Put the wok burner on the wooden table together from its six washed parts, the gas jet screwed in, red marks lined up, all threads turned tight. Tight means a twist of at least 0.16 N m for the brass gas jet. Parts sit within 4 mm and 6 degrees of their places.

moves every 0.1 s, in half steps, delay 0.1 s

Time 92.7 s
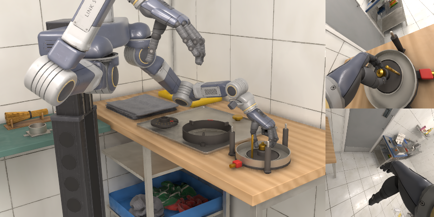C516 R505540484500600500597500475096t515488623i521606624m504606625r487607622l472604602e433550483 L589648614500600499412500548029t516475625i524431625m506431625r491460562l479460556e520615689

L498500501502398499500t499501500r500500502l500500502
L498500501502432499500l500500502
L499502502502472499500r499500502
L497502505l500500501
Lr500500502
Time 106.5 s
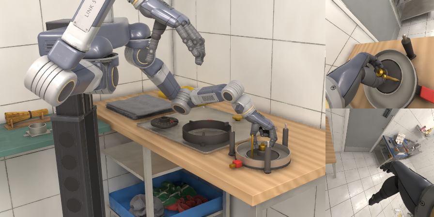C516 R505540484500600500597500475096t515488623i521606624m504606625r487607622l472604602e433550483 L589649614500600500405500530024t515473625i524435626m506433626r490460566l479461559e519621681

L499498502500600500500t502478493i499507497m499511496r500500497l500500498
L498500501498600501500t503469488i498512495m499515494
L498498501498600501500t501475491i499511496m500512495r500500497l501500497
L498498501498602501500r500500497
L500498500498604501500t500477492l501499498
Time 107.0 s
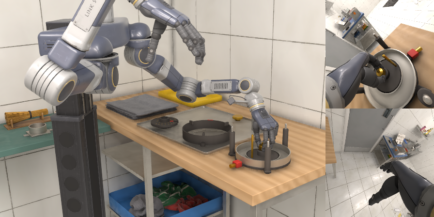C516 R505540484500600500597500475096t515488623i521606624m504606625r487607622l472604602e433550483 L589649615500600501468499595020t517470624i524435625m506435625r490460563l479461557e525611690

L498496499498606501500t500478492i498510497m499511496r500500497l500500498
L498496499498598499500t499479493i498509497m499510496r500500497l500500498
L497496497498560499500t499480494i498508498m500509497l500500498
Lt499481494r500499497l500499498
Lm500508497l500499498
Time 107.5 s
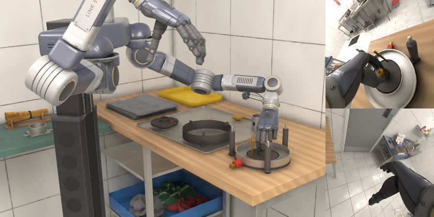C516 R505540484500600500597500475096t515488623i521606624m504606625r487607622l472604602e433550483 L589649615500600500542500591020t516471624i523436625m506436625r491460559l479460554e539599677

L498496499t499481494i499507498l500499498
L498496499t499487496i500504498m500505498
L498496499500494500500t500496499i500501499m500502499l500500501
L498496499500478500500t500501500i500499500m500499500r500500501e491506519
L498498501502442499500t500502500i500498501m500498500
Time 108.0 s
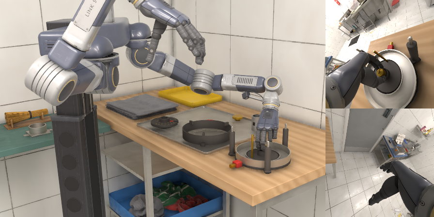C516 R505540484500600500597500475096t515488623i521606624m504606625r487607622l472604602e433550483 L589649614500600500539500592022t516472625i524435625m506435625r491459557l479459552e539599677

L496500501502410499500t500502500i500496501m500496500
L497500503499398498500t500502500i500496500m500496500
L497498503499400498500i500498500e443540541
L498498501500402500500t500502500r500500502l500500501
L498498499498404501500t500501500r499500503l501502503
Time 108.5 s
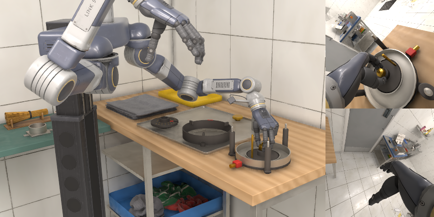C516 R505540484500600500597500475096t515488623i521606624m504606625r487607622l472604602e433550483 L589649615500600501458499591030t516476625i524431625m506431625r491459558l478459553e526609690

L499500498498404499500t499500500r499500504
L500500500500402500500i500499500r500500504l500500502
L499500502500400500500r500499503l500500502
L499500502500396500500r500500502e516516439
L499498502502412499500r500500502l500500502
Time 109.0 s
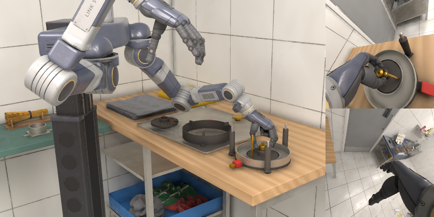C516 R505540484500600500597500475096t515488623i521606624m504606625r487607622l472604602e433550483 L589649614500600499402500521031t515476625i524430625m506431625r490459563l479460557e519619684

L499500502502454499500l500500502
L499500504502486499500r500500502
Lr500501501
L499500502
L498500501501504502500t500494500i500505500m500505500
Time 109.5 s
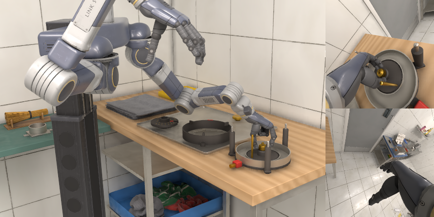C516 R505540484500600500597500475096t515488623i521606624m504606625r487607622l472604602e433550483 L589649614501600500400501490031t515476625i524430625m506431625r490460566l478461559e522620677

L498500501501508502500
L499500502500530500500t500494500i500505500m500505500
L499500502498570501500t500496498i500501499m500501499e483494549
L497500503498596501500t501486495i499505498m500505497r500500498l501500499
L499498504500602500500t501478492i499509497m500509496r500500497l501500497
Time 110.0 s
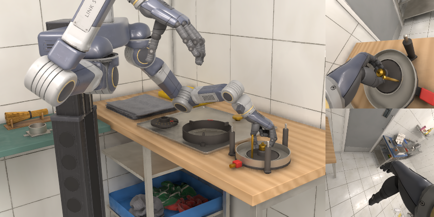C516 R505540484500600500597500475096t515488623i521606624m504606625r487607622l472604602e433550483 L589649614499600500404499527023t516472624i524435625m506434625r490460566l478461559e520619682

L499498502500600500500t501476492i498511497m500512496e515460544
L501498502498596501500t501472489i498514495m499514494r500500497
L501498502498594501500t501473490i498513496r500500497l500500498
L501498502498596501500t501474490i498512496m500513495l500500498
L500496500498598501500t500476491i498511497m501512496r500500497l500499498
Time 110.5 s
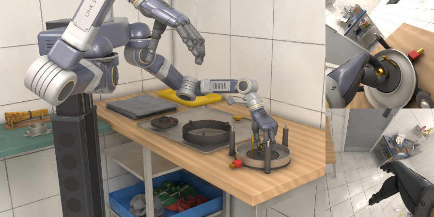C516 R505540484500600500597500475096t515488623i521606624m504606625r487607622l472604602e433550483 L589649615500600501463499593019t516470624i524436625m505435624r490460561l479461555e524609691

L500496500498602501500t500477492i498510497m501511496l501499498
L499496498498606501500t500478492r500499497l500499498
L499496498498576499500t499480493i499509497m500510496l500499498
L499496496498534501500t499481494i499508498
L497496497500508500500t498482494m499508497r499499499l500499499
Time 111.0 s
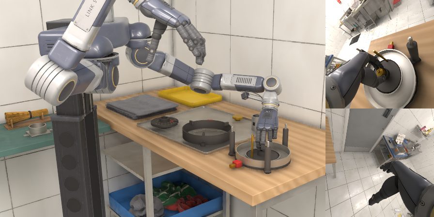C516 R505540484500600500597500475096t515488623i521606624m504606625r487607622l472604602e433550483 L589649615500600500541500591020t517470624i524436625m507435625r491459558l479459552e539599679

Li499507498l500499499
Lt497483494
Lt498485495i499506498m500507497r500499499
L497496497500496500500t499493498i499503499m500503499e503494503
L497496497500490500500t501500500i500499500m500499500r500500501
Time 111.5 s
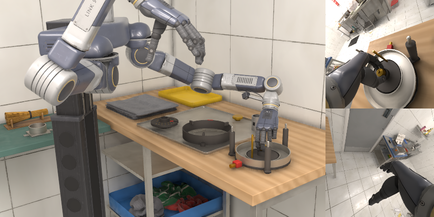C516 R505540484500600500597500475096t515488623i521606624m504606625r487607622l472604602e433550483 L589649615500600500542500591020t516471624i524437625m506435625r490458556l478458551e539598678

L499496498500458500500t500501500i500498500m500498500r500501501
L500498500501418502500t500502500i500497500m500497500
L496500501501400502500t500502500i500497500m500497500e440546561
L494500500500398500500i500497500e439550542
L496498499500398500500i500498500e440556517
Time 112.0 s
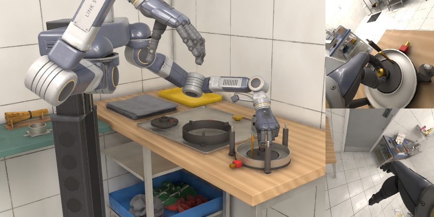C516 R505540484500600500597500475096t515488623i521606624m504606625r487607622l472604602e433550483 L589649614500600501482499598027t517474624i524433625m506432625r490459557l478458551e531605688

L498496501500398500500t499501500r500500502l500500502
L500498500499400498500l501502505
L500500500499402498500r500501506l500501503
L498500501500400500500m501499501r500501504l501502505
L499500502501396502500l500501504
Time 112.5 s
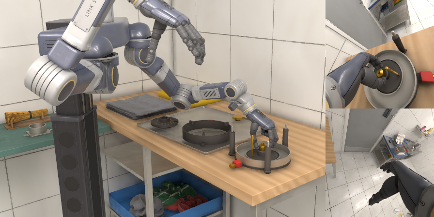C516 R505540484500600500597500475096t515488623i521606624m504606625r487607622l472604602e433550483 L589649614500600500410500543029t516475624i524431625m506431625r490460561l478459555e519617687

L499500502502406499500i500499500r500500502l501502503e524506439
L499500502502444499500t499500500r500500502l500500502
Lr500500502l500500501
Lr500500502l500500501
hold
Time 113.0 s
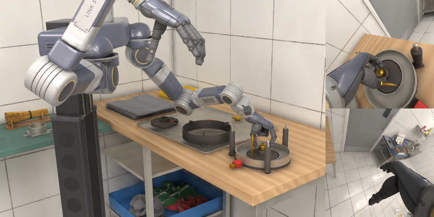C516 R505540484500600500597500475096t515488623i521606624m504606625r487607622l472604602e433550483 L589649614501600499400500490030t515476624i524430625m507430626r490460565l478461559e521620676

hold
L499500502500506500500t500498500m500503500
L499500502500518500500t500495500i500504501m500506500
L499500502500554500500t500495500
L498500501501588502500t500495500i499505500m500504499e487488556
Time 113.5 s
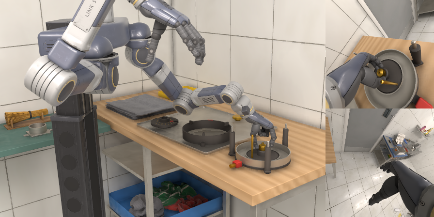C516 R505540484500600500597500475096t515488623i521606624m504606625r487607622l472604602e433550483 L589649614500600500400500502025t515473624i524432626m507433626r490460566l479461560e521620677

L499498502500600500500t500494498i499503499m500504498
L499498502500600500500t501483495i499507498m499510496r500499498l500500498
L499498502498600501500t501476491i499511496m499513495r500500497l501500497
L499498502498600501500t501478492m499512495
L498498501498600501500m500512495r500500497l501499497
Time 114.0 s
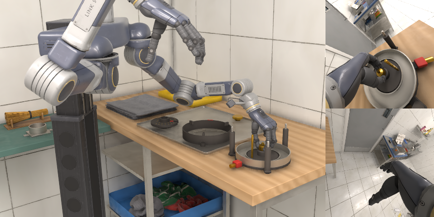C516 R505540484500600500597500475096t515488623i521606624m504606625r487607622l472604602e433550483 L589649614499600501442499581020t516470624i524436625m506435625r490460564l479461557e521614690

L500498500500602500500t500479493i498509497r500500497
L500496500498604501500t499480494i498508498m500511496l501500498
L498496501498608501500r500500497l500500498e569440437
L498496499498584499500t498481494i499508498m500510496l500500498
L497496497498542499500t498483495i499507498r500499497l500500498
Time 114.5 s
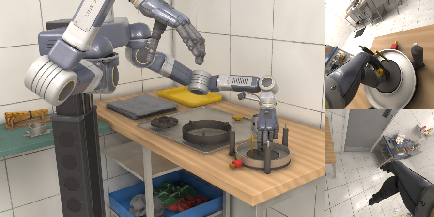C516 R505540484500600500597500475096t515488623i521606624m504606625r487607622l472604602e433550483 L589649615500600501533500594020t517470624i524436625m506436625r490460560l479460554e536601681

Lt498484495m500509497l500499498
L498496499t497485495i499505498m500508497
L498496499i499505499r499499499
L498496499500496500500t499493498i499502499m500504498
L498496499500492500500t501500500i500501500m500501500r500500501l500501501
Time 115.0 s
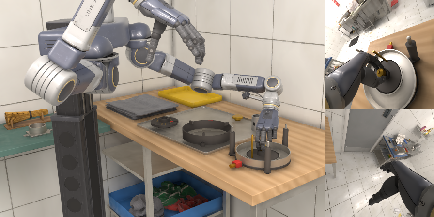C516 R505540484500600500597500475096t515488623i521606624m504606625r487607622l472604602e433550483 L589649615500600499542500591021t516471624i524436625m506436626r490459557l479459552e539598678

L498498501502468499500t501501500i500499500m500499500r501501501
L498498501502434499500t500502500i500497500m500497500
L497500503500412500500t500502500i500496500m500495500e446542557
L497500503500404500500t500502500i500496500
L497498503500404500500i500498500r500500501l500500501
